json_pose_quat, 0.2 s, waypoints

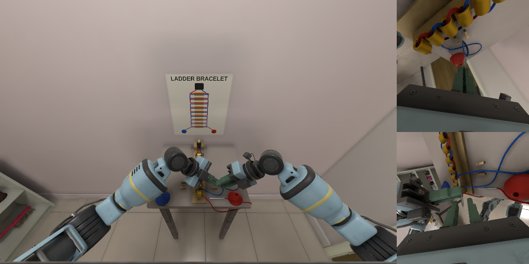R 408 -92 119, 1 70 -71, -1 -71 -70, 22. L 430 -67 105, 0 -71 -71, 71 -50 50, 3. Base. Head 0 40. Camera 138 0 620, 77 0 -64, 0 -100 0
{"right": {"position": [0.408, -0.092, 0.119], "rotation": [0.378, -0.926, 0.006, -0.001], "gripper": 0.022}, "left": {"position": [0.430, -0.067, 0.105], "rotation": [0.353, 0.853, 0.354, -0.148], "gripper": 0.003}, "base": [0.000, 0.000, 0.000], "head": [0.000, 0.699]}

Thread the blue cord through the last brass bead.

{"right": {"position": [0.408, -0.098, 0.125], "rotation": [0.378, -0.926, 0.005, -0.002], "gripper": 0.024}, "left": {"gripper": 0.000}}
